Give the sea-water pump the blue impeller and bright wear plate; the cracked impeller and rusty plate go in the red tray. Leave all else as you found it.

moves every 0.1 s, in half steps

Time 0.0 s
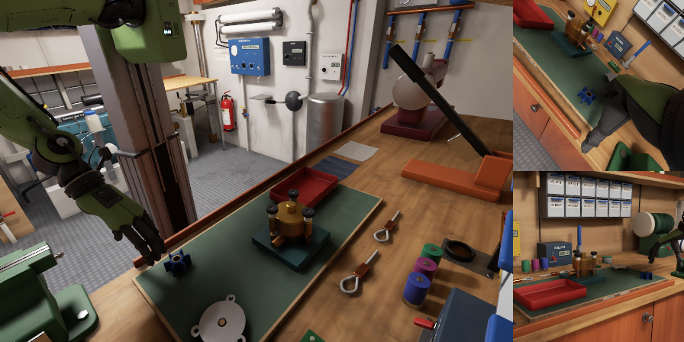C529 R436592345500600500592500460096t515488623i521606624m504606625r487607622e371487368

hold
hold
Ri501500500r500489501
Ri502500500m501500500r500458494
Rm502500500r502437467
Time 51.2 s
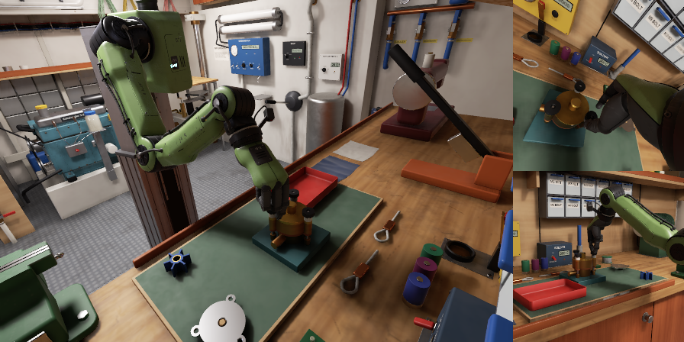C529 R506581354500600501552500415020t524520625i515567626m506543574r490540566e432568401

R501502544500486500500t494506499
R545500543500476500500t498502500
R560500511500482500500
R544500478500496500500i501491498
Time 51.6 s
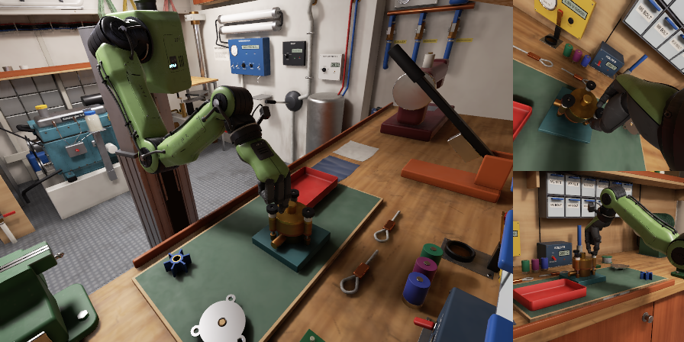C529 R508581360500600500560500420014t515527624i515569626m506543574r490540566e434569405

R498498455500512500500i500497499
R454498456500524500500
R441500490
R456502525500504500500
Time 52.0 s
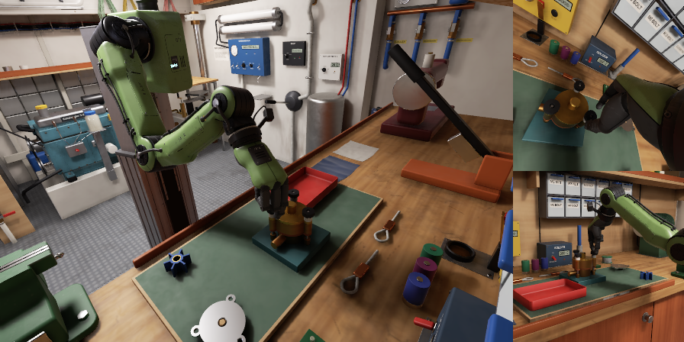C529 R504581355500600500551500414017t518523625i515566625m506543574r490540566e431568401

R501502544500486500500t495505499
R545500543500474500500t499501499
R559500513i501497500
R544500478500496500500t501500500i502492499
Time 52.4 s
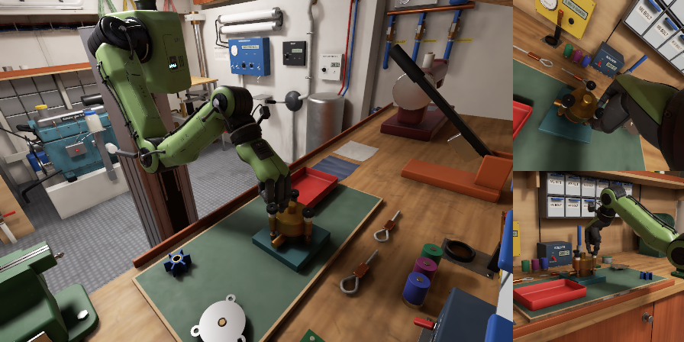C529 R508581360500600500560500420014t514527624i515569626m506543574r490540566e434569405

R498498455500514500500
R454498456500524500500i500499500
R441500490500518500500i499500500
R456502525500504500500
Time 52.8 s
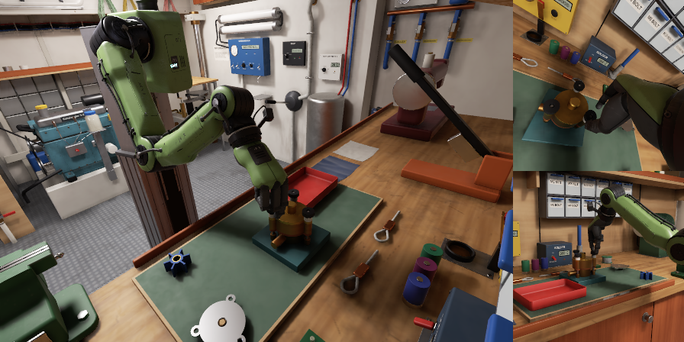C529 R504581355500600500551500414017t518523625i515566625m506543574r490540566e431568401

R502502545500486500500t496505499
R545500543500474500500t499501500
R560500511
R544500478500496500500i501491499
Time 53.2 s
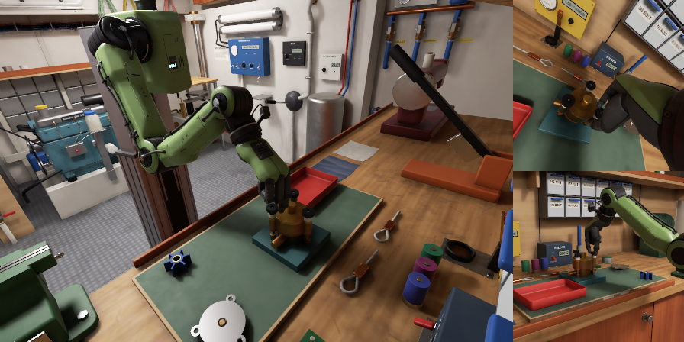C529 R506581361500600500560500420015t515527624i514571626m506543574r490540566e434569405

R498498455500514500500i501497500
R454500456500524500500
R441500490
R456502525t491508499
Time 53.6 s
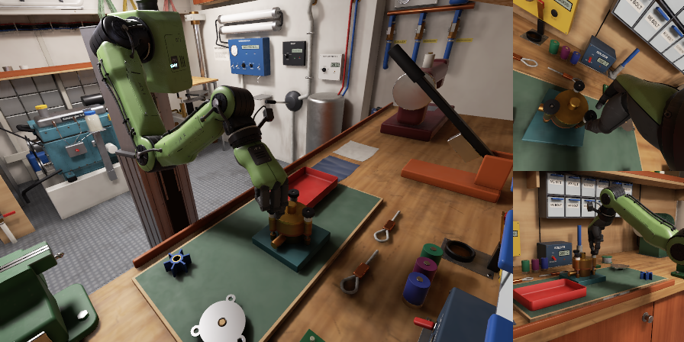C529 R504581355500600500551500414017t518523625i516566626m506543574r490540566e431568401

R501500544500486500500t496506499i499500500
R540500545500476500500t499501500
R538500515500486500500
R511500485500504500500t501499500i502491499
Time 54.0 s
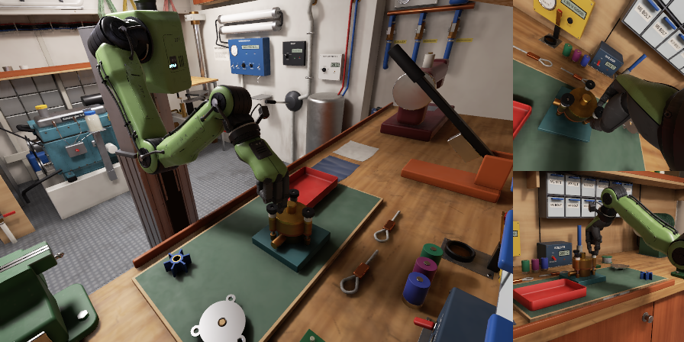C529 R506581360500600500559500419015t514527625i514571626m506543574r490540566e433570405

R495498476500510500500i502493499
Ri501496499
Ri500500499
R501500501i499501500
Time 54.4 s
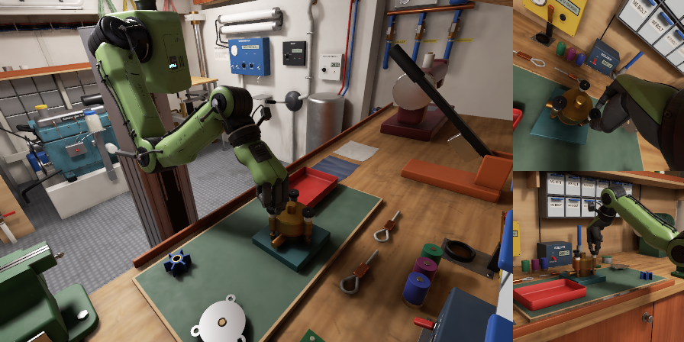C529 R506581357500600500556500417012t515527625i516565625m506543574r490540566e433569403

Ri499502500
hold
R510500498500496500500
R532500497500490500500
